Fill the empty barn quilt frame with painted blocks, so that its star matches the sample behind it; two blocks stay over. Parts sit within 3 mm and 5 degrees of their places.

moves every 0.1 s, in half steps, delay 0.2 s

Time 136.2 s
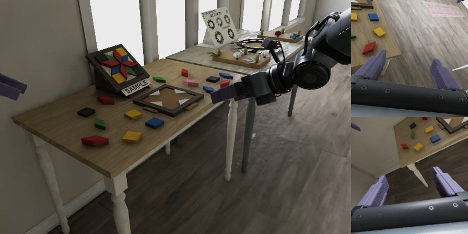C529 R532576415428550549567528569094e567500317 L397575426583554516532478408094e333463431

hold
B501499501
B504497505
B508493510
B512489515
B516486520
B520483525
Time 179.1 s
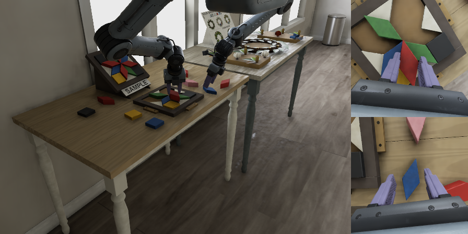C529 R543642595468593519550499587060e631544618 L498636560495591540599500513039e453553472

R500510500 L500512500
R501510502 L500512500
R501510502 L500510500
R500510500 L500510500
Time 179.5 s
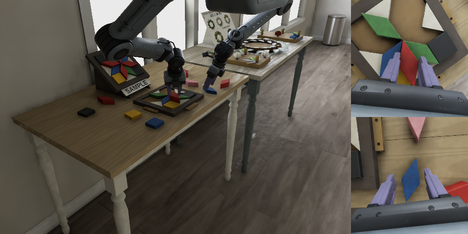C529 R543644595468593519550500587060e630545617 L498638560495591540599500513039e453554473

R500510500 L500512500
R500510500 L500512500
R500508500 L500510500
hold
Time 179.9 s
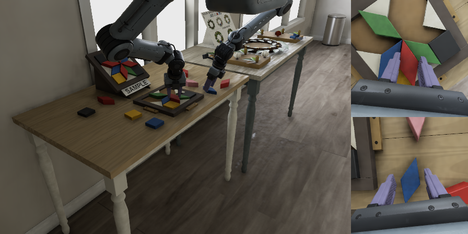C529 R543646595468593519550500587060e630546617 L498641560494591540599500513039e454554473

R500502500
hold
hold
R500500500498500501469 L500502500500500500514
L500502500500500500510
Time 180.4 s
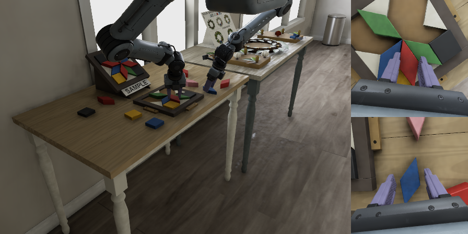C529 R543647595468593519550500587060e630546616 L498641560495591540599500513039e454554473

R500500500500500500500
hold
hold
hold
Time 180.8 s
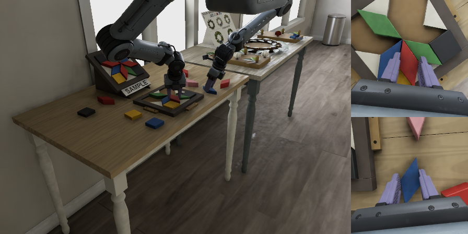C529 R543647595468593519550500587039e630546616 L498641560495591540599500513049e454554473

R500494500 L500494500
R500478500 L500478500
R497464500500502500500 L494468499501498502500
R486460499500508500500 L482472491501494502500
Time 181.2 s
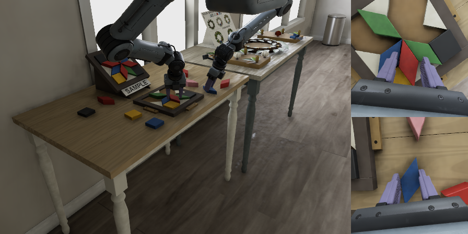C529 R543645595467593518550500587039e630545617 L498639560495591540599500513049e454554473

R469460494500516500500 L464484478500486500528
R450460487500524500500 L439492465499478498500
R436464486500534500500 L422498453499472498500
R422476484500540500500 L408500446500466500500
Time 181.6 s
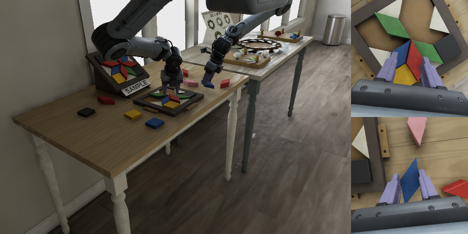C529 R537636594470593522559500580039e627548616 L490635556490591540597500523049e451551466

R415488482500544497500 L400500440500462500500
R415496480500546497500 L396500438500460500500
R417500478500548500500 L399504438500462500500
R419500481500548500500 L410514445500466500500
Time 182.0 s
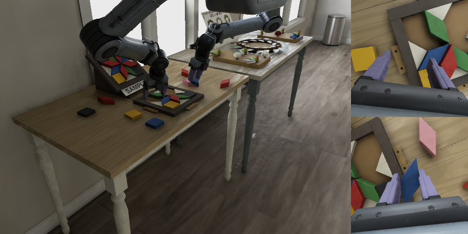C529 R519632591479593530582500557039e612568599 L469635543480591535587500549077e447546452

R419502484502544499500 L423520455498470501500
R425508482502540499500 L442524468498478501500
R438512484501534502500 L465524480500486500500
R457514489500524500500 L484516490
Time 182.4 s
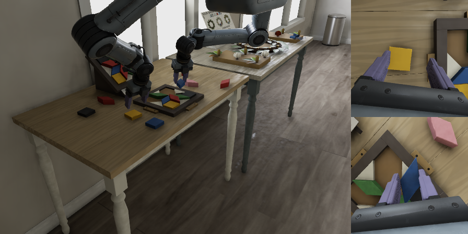C529 R502633587491593536596499527039e592576587 L452639533473592530574500567077e447543444

R472510492500516500500
R486504496
R497502500
hold
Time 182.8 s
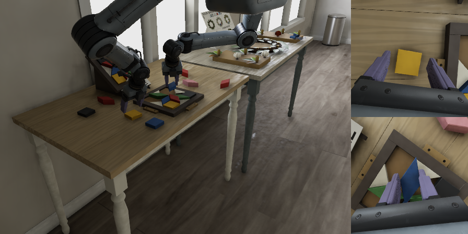C529 R495635585495593537599500513039e583575585 L450641531472592529572500569077e447543443

hold
L500500500
R500502500 L500504500
R500506500500502500500 L501506502
R500510500 L501508502
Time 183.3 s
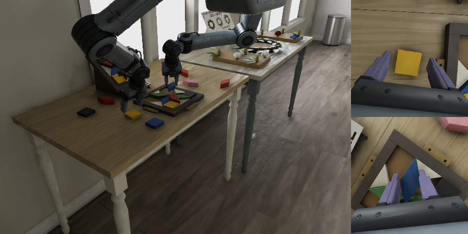C529 R495636585495593537599500514039e583575585 L450641532472592529572500569077e447543443

R500510500 L500508500
R501510502 L502508499
R500512500 L502506499
R500512500 L500506500
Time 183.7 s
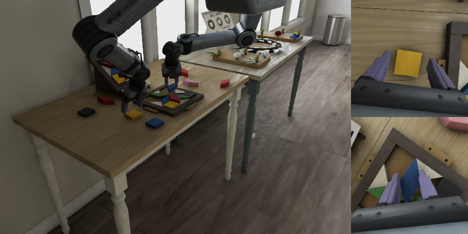C529 R495638585495593537599500513039e582575586 L450643532472592529572500569077e447544444

R498510501 L498506501
R500510500 L500508500
R500512500 L500508500
R502512499 L500508500
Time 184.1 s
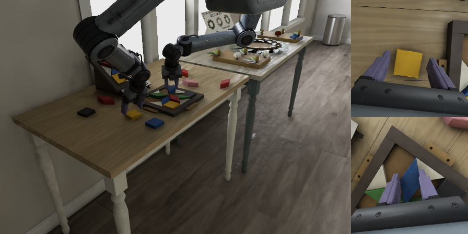C529 R495640585495593537599500513039e581575586 L450644532472592529572500569077e448544444

R500510500 L500508500
R501510502 L502506499
R500512500 L502506499
R500508500 L500506500
